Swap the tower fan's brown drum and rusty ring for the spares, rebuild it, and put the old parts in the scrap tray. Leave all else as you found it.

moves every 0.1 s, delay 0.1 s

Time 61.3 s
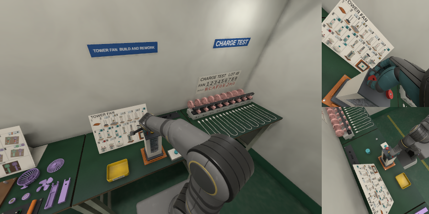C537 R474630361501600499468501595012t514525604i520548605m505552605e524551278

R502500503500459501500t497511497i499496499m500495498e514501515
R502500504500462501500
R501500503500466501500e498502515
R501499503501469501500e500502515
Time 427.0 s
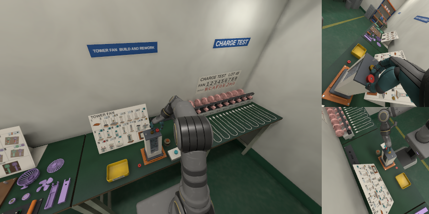C537 R492630367500600501405500469028t513519605i520559605m505559605e517558304

R501501500499431500500
R502502500499432500500
R502502500499432500500
R501502500500435500500
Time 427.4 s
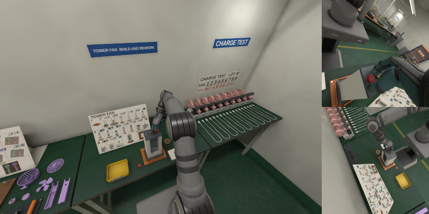C537 R492631367499600500449500414028t513519605i520559605m505559605e514566314

R500501500500453499500
R500500500500475499500
R500500501500491499500
R501500501
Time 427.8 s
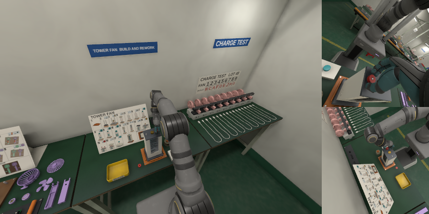C537 R493631367500600500499500400028t513519605i520559605m505559605e509571319

hold
Rt500504500i500498500m500497500
Rt500506500i500495500m500495500
Rt500506500m500495500
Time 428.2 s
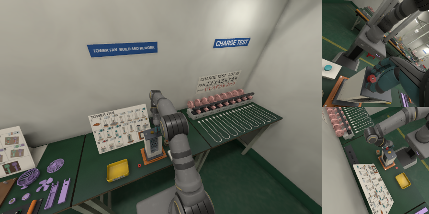C537 R493631367500600500499500400025t513520605i520558605m505558605e509571319

Rt500505500i500495500m500495500
Rt500500499i500495500m500495500
Rt500499500i500495500m500497500
Ri500495500m500500499
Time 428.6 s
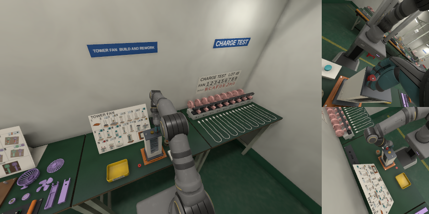C537 R493631367500600500499500400017t513523605i520552606m505553606e509571319

Rt500506499i499499500m500497499
Rt501511497i499497498m500495497
Rt501511497i499496498m500494498
R500500500500501500500
R500499500500505500500t500509498
R500499500500510500500
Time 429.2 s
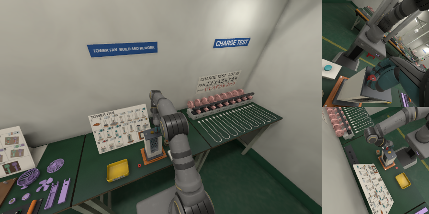C537 R493631367500600500498500400014t514525604i520551605m505552605e509571319

R500499500500511500500t499509498
R500500500500508500500
hold
hold
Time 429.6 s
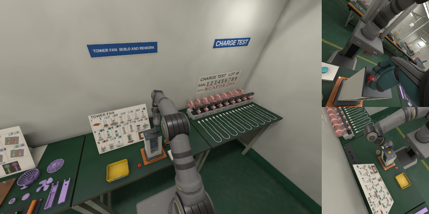C537 R492631367500600500487500401014t512525605i520551605m505552605e510571319

hold
R500499500500513500500
R500499500500524500500t502511497i499496499m499493497
R500499500500529500500t502510497
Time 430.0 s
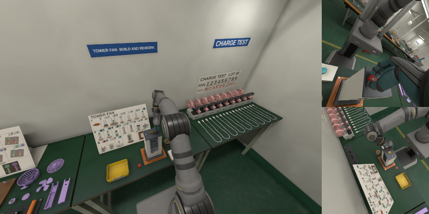C537 R493631367500600500475500403014t511525604i520550605m505552606e511570318

R500500501500525500500t503509497i499498499m500494497
R500500501500516501500t504510497i499498499m500493497
Rt504512497i499497499m500491497
Rt505513497m499490496
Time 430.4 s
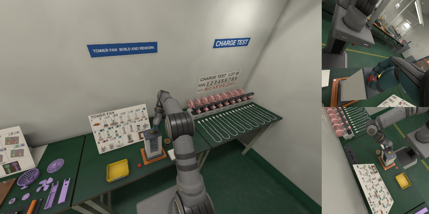C537 R493631367500600500454500411013t510525604i519549605m506553606e513568317

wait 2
Rt504509497m499492497
Rt501503499i500499500m500497499
Rt500499500i500501500m500501500
Rt500499500i500502500
Rt501498500i500502500m500502500
Rt501498500i500502500m500502500
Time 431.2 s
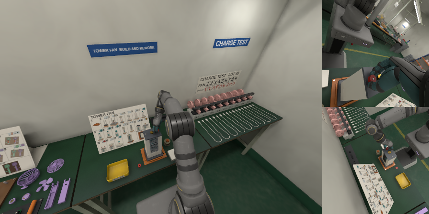C537 R493631367500600500454500411017t510524604i520551605m506555606e513568316

Rt501495500i500507500m500506499
R500499500t501495500i500509500
Rt502497500m499503499
Ri500503500
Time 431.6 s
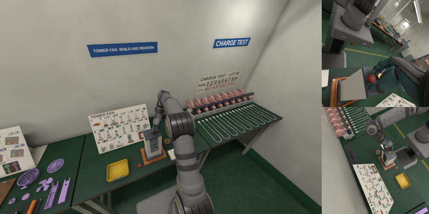C537 R492631367500600500454500411029t511519604i520560605m506561605e513568316

hold
hold
R500489500t501499500i500501500m500501500
R500479500
R497477498500502500500
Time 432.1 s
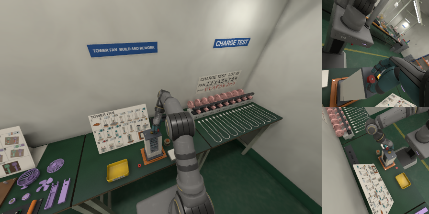C537 R492628367500600500454500411030t513518604i520561605m505561605e514567316

R494483495500506500500
R488491490500515500500
R483496485500525500500
R477499480500532500500
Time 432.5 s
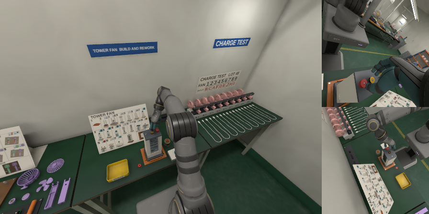C537 R490624365500600500444500417031t513518604i520561605m505561605e514565313

R474501477500535500500
R473502476499536500500
R473503476499536500500
R473501477500536500500
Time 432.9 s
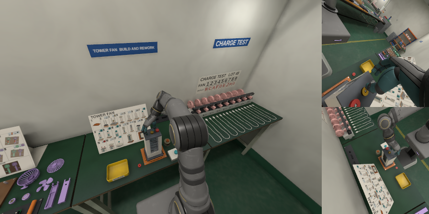C537 R479625356500600500413500451031t513518604i520561605m505561605e516556298

R472502477500536500500
R472510476500536501500
R473523477500535501500
R476539479500532501500
